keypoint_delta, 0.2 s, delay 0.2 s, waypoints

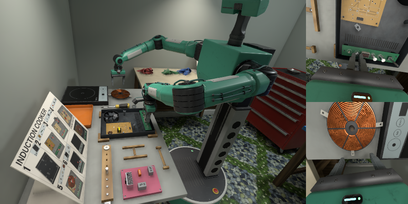R -231 593 1264, 0 100 0, -91 0 -40, 80. L 38 593 795, 1 100 0, -25 1 97, 11. Base. Camera 661, 6 50 86, 99 -12 0

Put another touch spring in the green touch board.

R500499500501501498500501500 L500508500503499490498499512 B500500500
